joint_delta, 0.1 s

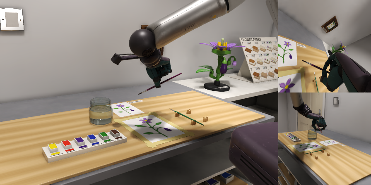R joints -4 51 58 99 82 -92 -72, 528 219 131, 15 -38 -91, 91 -31 28, 0, tips 17 37 106, 19 53 109, 7 44 65, -10 42 58, -21 40 53. Torso joints 697. Base. Camera -306 469 359, 94 -20 -28, -19 -98 4

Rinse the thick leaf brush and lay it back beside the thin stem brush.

R542496506527519509604501t500503499i501496498m500500501r500500500l501500500 B500500500
